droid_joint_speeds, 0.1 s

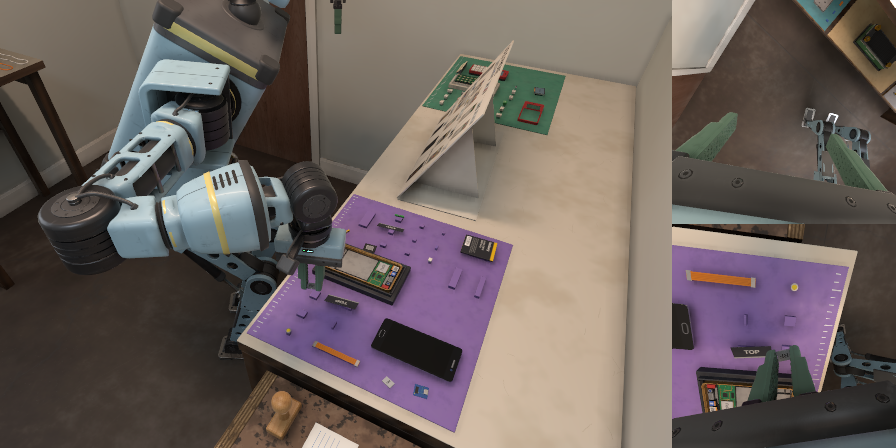R joints 117 109 -82 129 -87 92 -62, 292 -502 66, -2 0 -100, -99 15 2, 16. L joints 48 103 7 123 114 -102 35, 345 429 209, 0 0 -100, 0 -100 0, 110. Torso joints 327. Base. Camera 332 -1022 689, 0 74 -68, 100 0 0

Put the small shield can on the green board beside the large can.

[0.17, -0.48, -0.14, -0.16, -0.10, 0.10, 2.06, 0.88, 0.00, -0.01, -0.01, 0.00, -0.01, 0.01, 0.00, 0.00, 0.003, 0.000, 0.000, 0.00]
